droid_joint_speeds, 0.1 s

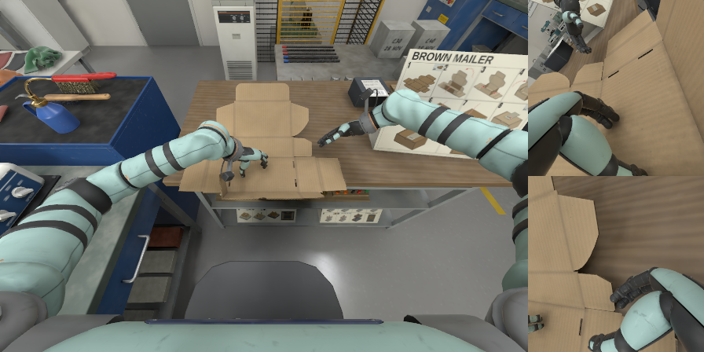R joints 65 65 -66 80 146 -68 71, 528 -196 932, -41 84 -35, 66 1 -75, 46, tips 13 11 105, 17 69 106, 4 70 105. L joints 54 40 -51 109 77 -74 29, 459 34 874, 1 0 -100, -50 87 0, 63, tips 13 -1 105, 18 -77 105, 3 -77 104. Torso joints 243. Base. Head 0 50. Camera 131 -1 1355, 53 0 -84, 0 -100 0

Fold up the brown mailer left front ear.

[0.02, -0.67, 0.03, -1.10, 0.09, -0.31, -0.37, 0.37, 0.000, 0.000, 0.000, 0.000, 0.000, 0.000, 0.000, 0.000, 0.000, 0.00, 0.00, 0.00, 0.01, 0.00, 0.00, 0.01, 0.21, 0.000, 0.000, 0.000, 0.000, 0.000, 0.000, 0.000, 0.000, 0.000, 0.000, 0.000, 0.000, 0.00, 0.00, 0.00]
